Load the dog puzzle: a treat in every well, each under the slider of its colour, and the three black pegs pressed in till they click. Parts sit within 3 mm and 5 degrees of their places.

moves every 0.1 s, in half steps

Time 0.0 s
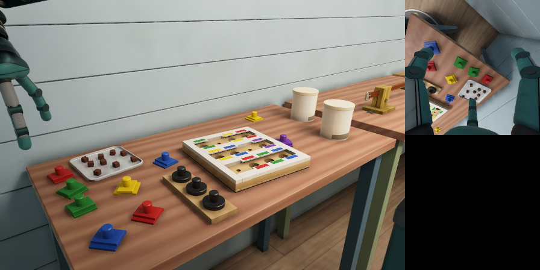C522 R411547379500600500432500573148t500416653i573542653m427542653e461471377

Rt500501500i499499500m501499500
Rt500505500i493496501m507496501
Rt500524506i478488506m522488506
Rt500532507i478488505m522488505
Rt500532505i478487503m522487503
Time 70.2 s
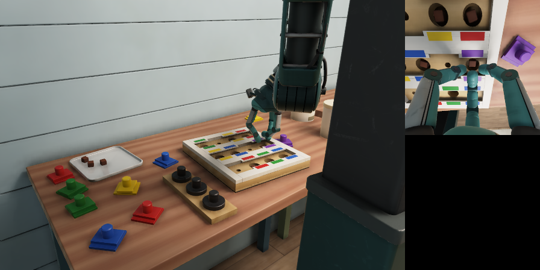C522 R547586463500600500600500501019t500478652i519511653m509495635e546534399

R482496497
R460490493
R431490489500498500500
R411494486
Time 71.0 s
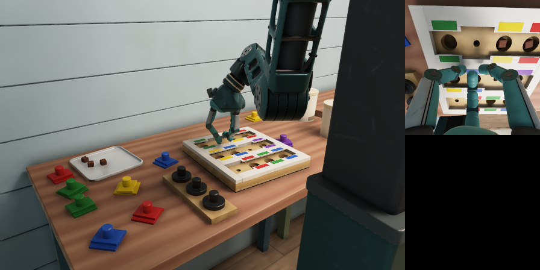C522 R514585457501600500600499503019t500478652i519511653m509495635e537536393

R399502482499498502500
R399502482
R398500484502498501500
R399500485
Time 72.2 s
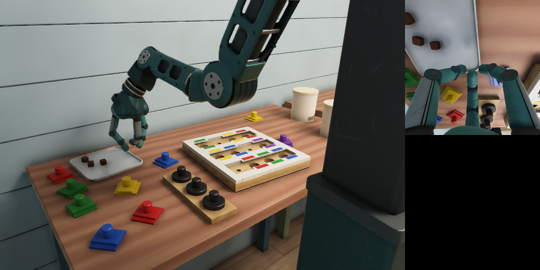C522 R447585446500600500600500508019t500478652i519511653m509495635e512530399

R400506483
R408512484500498500500
R434520488
R460524493
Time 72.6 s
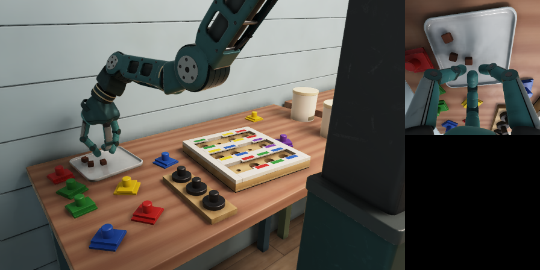C522 R430589442501600500600499508019t500478652i519511653m509495635e499523403

R482518497
hold
hold
hold
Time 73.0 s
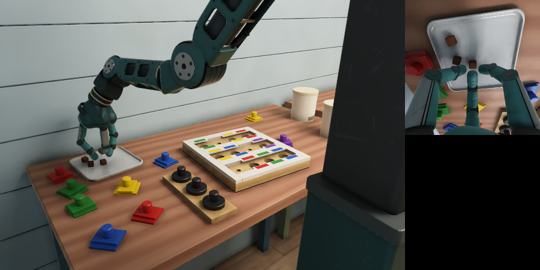C522 R429590442500600500600500508019t500478652i519511653m509495635e497521403

R506500505504500495500
R513500510508500489500
R516500512511500486500
R516502509511500486500
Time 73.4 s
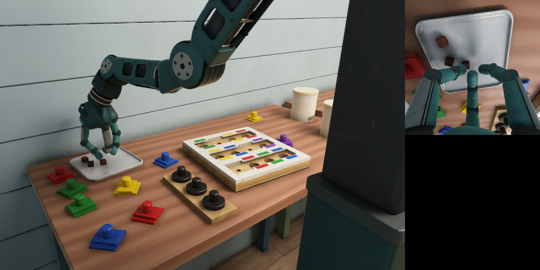C522 R432590444508599506599491508019t500478652i519511653m509495635e496521403

R511504506
R504506501
R506506499
R509502494
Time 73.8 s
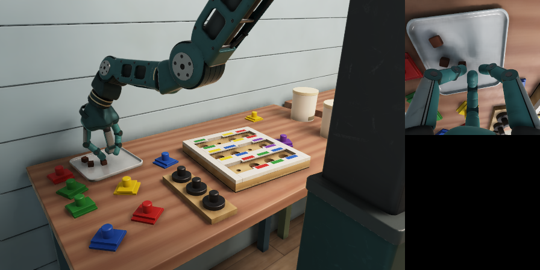C522 R433591445510599508599489508019t500479652i519511653m509495635e496521402

R512502494t500500501
R510502493t500501501
R508498496
R501496498
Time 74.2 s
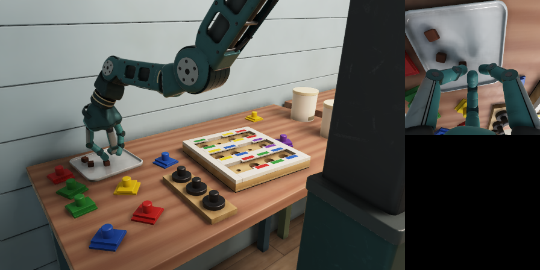C522 R435591444510599508599489508018t500480653i519511653m509495635e498523401

R492496497496500505500t500499500
R488496493492498511500t500499500
R486498492489498514500
R486498492491500516500
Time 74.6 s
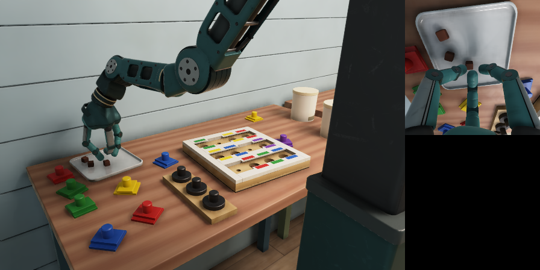C522 R432590442502600502600497509019t500479653i519511653m509495635e499523401

hold
R498500499498500503500
hold
hold
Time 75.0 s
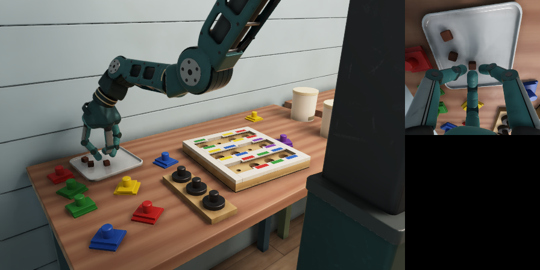C522 R431590442499600500600501509019t500479653i519511653m509495635e500524402

R501512498
R502520497500498500500
R500522497
R498518499
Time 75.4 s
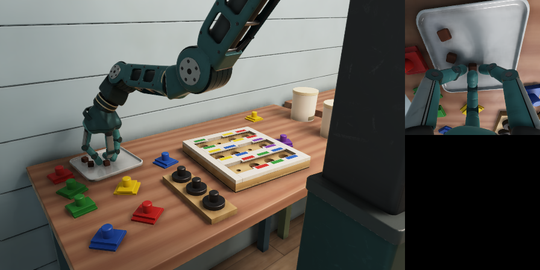C522 R431594441500600500599500510019t500479653i519511653m509495635e500523402

R500510500
hold
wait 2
Rt500505500i495497500
hold
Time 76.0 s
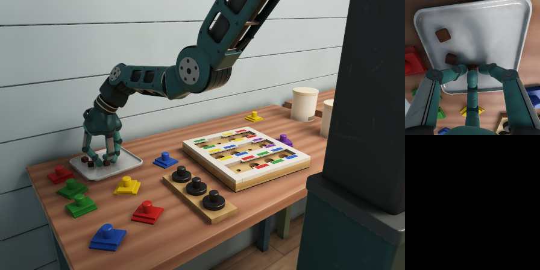C522 R432595441499600500600501510018t500480653i518511653m509495635e499523402

hold
hold
Rt500503499i496498498
Rt500504498i495497497
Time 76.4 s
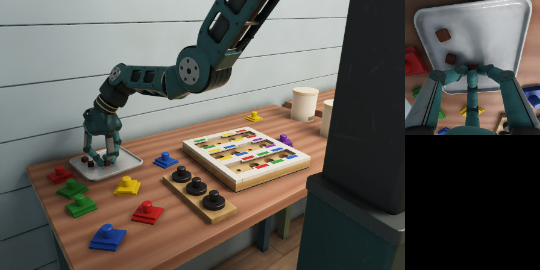C522 R432595441499600500600501510013t500483653i515509653m509495635e499523402

Rt500505497i494496496
Rt500505497i493496496
Rt500506497i493496497
hold
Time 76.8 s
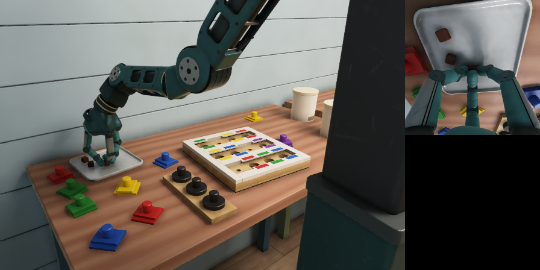C522 R432595441499600500600500510011t500484652i514508652m509495635e499523402

hold
R504478501
R516458499
R547456497500504500500
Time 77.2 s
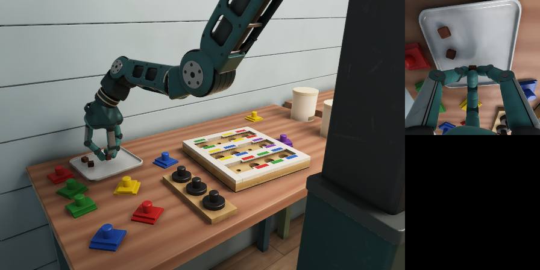C522 R434589441499600500600501510011t500484652i514508652m509495635e501525401

R582464496498506499500
R604478495498508499500
R611490495500508500500
R611498495501508498500
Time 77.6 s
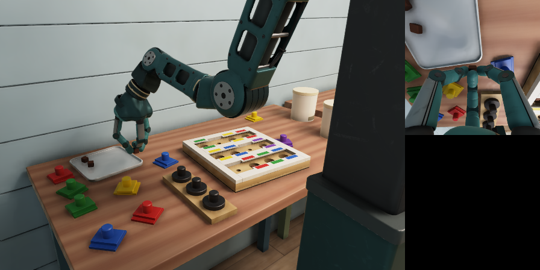C522 R456585440499600501600501504011t500484652i514508652m509495635e517533393

R608500495500508497500
R609502494498510499500
R611502495498510499500
R611502495500508497500
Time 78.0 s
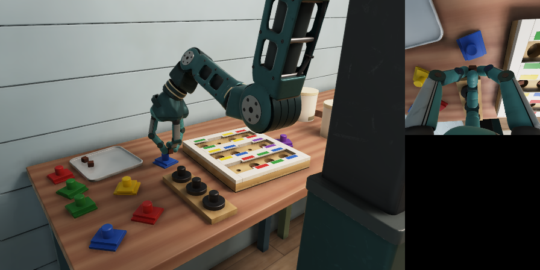C522 R480585439499600500600501497011t500484652i514508652m509495635e530538384

R610500497500508497500
R608500495500508500500
R608500495500510500500
R608500495500510497500
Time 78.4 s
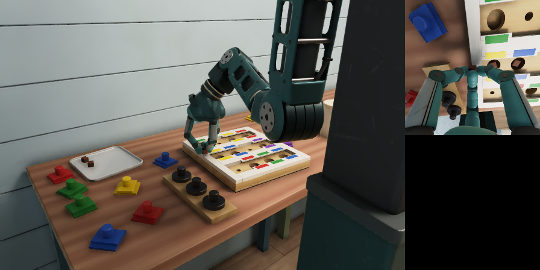C522 R504584438499600500599502490011t500484652i514508652m509495635e537539374

R610502497500508497500
R610502497500508497500
R610500497500508497500
R610500497500508497500
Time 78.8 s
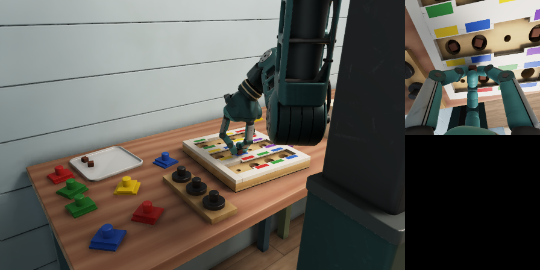C522 R527584437499600500599501484011t500484652i514508652m509495635e538539370

R607502497498506499500
R593506499500506497500
R573508499500504497500
R541512498
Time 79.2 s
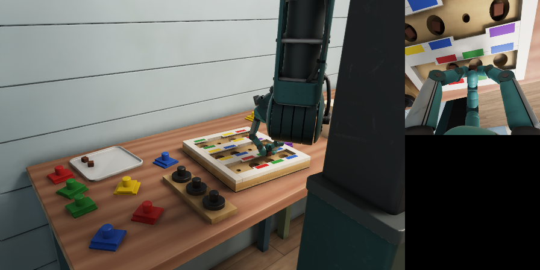C522 R546586437499600500598501480011t500484652i514508652m509495635e538539372

R514514501
R500516503
R499516502
R500514500
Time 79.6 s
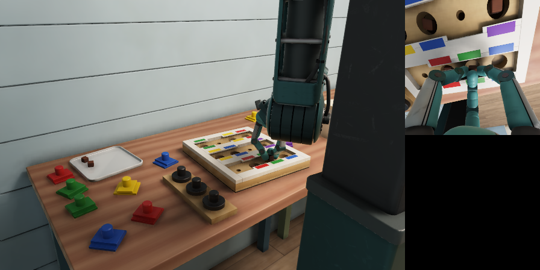C522 R546589437500600500598500481011t500484652i514508652m509495635e539539373

R500510500
hold
R500502500
hold
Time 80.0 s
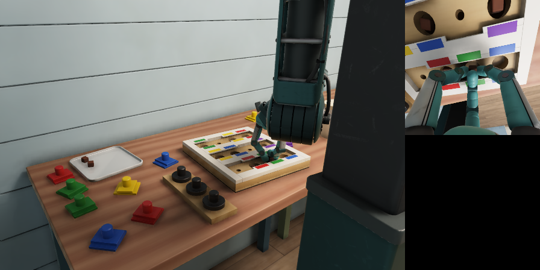C522 R546590437500600500598500480011t500485652i514508652m509495635e539539373

hold
Rt500493500i506503500
Rt500490500i509505500
Rt500488500i511506500
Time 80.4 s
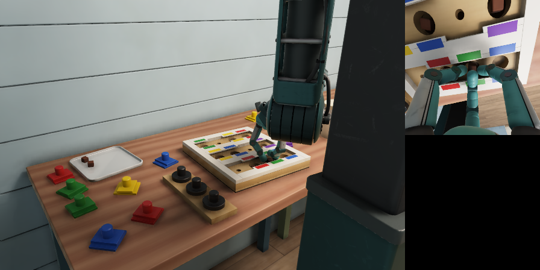C522 R546590437500600500598500480019t500478652i518510652m509495635e539539373

Rt500491500i511506501
Rt500501500i507504502
Rt500507500i501500503
Rt500508500i492496502
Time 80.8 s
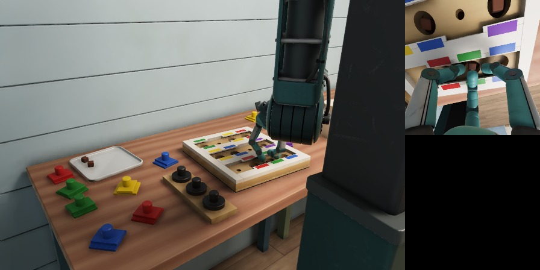C522 R546590437500600500598500480023t500477652i523513653m509495635e538539373

Ri491495501
Ri491495501
Ri489494498
Ri491495498
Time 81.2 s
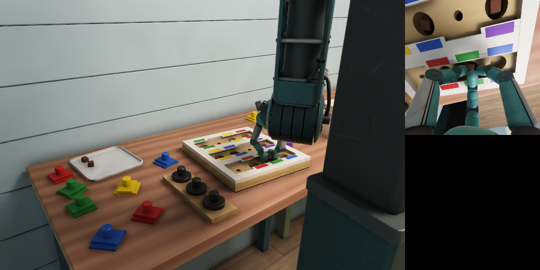C522 R546590437500600500598500480013t500480652i512507653m509495635e539539373

Ri495497497
Ri504502499
Rt500499501i507504500
R497490500i508504501
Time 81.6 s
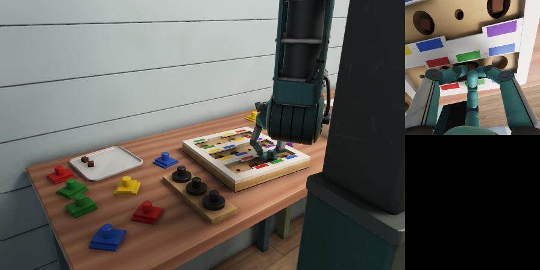C522 R546590437500600500598500480014t500480652i514508652m509495635e538539373

R492470501t500499502i505503501
R466462502t500499501
R428472504500502500500t500499500
R400488501i501501500
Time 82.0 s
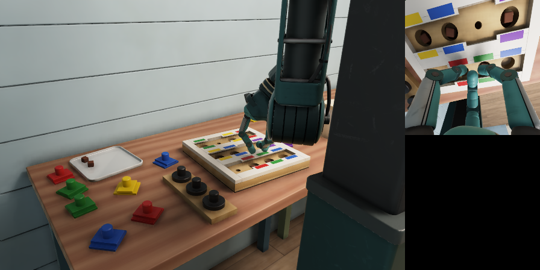C522 R535584437500600500598500480018t500479653i517510652m509495635e538539371

R390498501
R389502502
R389504505
R389506505500502503500
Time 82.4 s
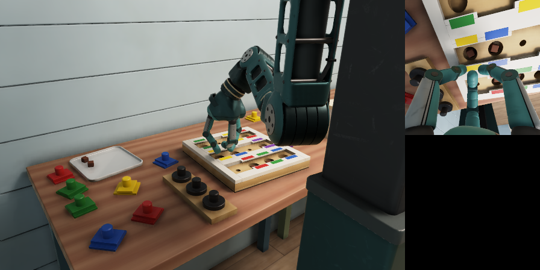C522 R511584438501600500598499480018t500479653i518511652m509495635e538539370

R389504505
R388504504
R388506504502502501500
R390506503
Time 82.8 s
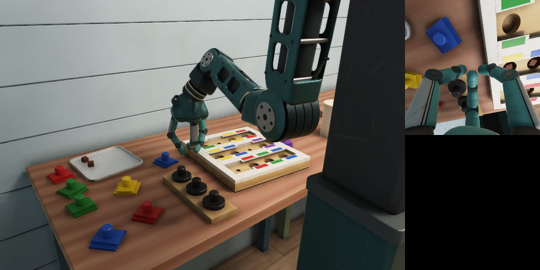C522 R487585438501600500598499478018t500479653i518511652m509495635e535539376

R389504505
R389504505
R388504504
R389504505
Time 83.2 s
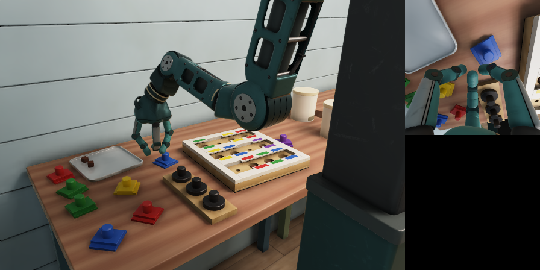C522 R463586439500600500598500478018t500479653i518511652m509495635e526537385

R389504505500502503500
R390504503
R390504503
R390504503
